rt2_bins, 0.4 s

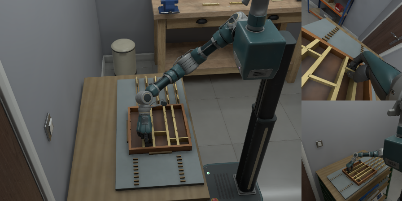R 542 113 879, -2 6 -100, 7 100 6, 1, tips 15 38 124, 24 53 126, 7 54 125, -10 43 56, -22 42 51. Base. Camera 574 1251 2147, -3 -75 -66, -100 6 -2

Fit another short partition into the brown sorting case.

0 128 128 124 128 128 128 255 126 114 133 130 134 131 129 133 131 128 128 128 128 128 128 128 128 128
